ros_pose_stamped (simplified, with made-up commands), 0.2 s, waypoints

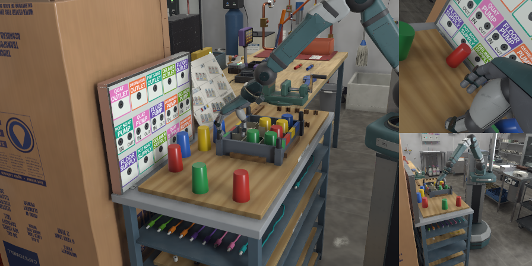R 371 -464 154, -1 0 -100, 54 -84 0, 57, tips 15 11 124, 24 83 125, 6 83 125. Base. Camera 1341 450 689, -62 -69 -37, -73 68 -5
pose: {position: {x: 0.3714, y: -0.4639, z: 0.1541}, orientation: {x: -0.960, y: -0.282, z: 0.003, w: 0.001}}
gripper: {position: 0.0568}
thumb: {thumb_x: 0.0152, thumb_y: 0.0109, thumb_z: 0.1243}
index: {index_x: 0.0235, index_y: 0.0827, index_z: 0.1251}
middle: {middle_x: 0.0062, middle_y: 0.0826, middle_z: 0.1251}
base: {forward: 0.0000, left: 0.0000, turn_left: 0.000}

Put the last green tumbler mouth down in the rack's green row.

pose: {position: {x: 0.4244, y: -0.4543, z: 0.1537}, orientation: {x: -0.948, y: -0.319, z: 0.001, w: 0.000}}
gripper: {position: 0.0572}
thumb: {thumb_x: 0.0152, thumb_y: 0.0106, thumb_z: 0.1242}
index: {index_x: 0.0234, index_y: 0.0828, index_z: 0.1251}
middle: {middle_x: 0.0062, middle_y: 0.0823, middle_z: 0.1251}
base: {forward: 0.0001, left: 0.0000, turn_left: 0.000}
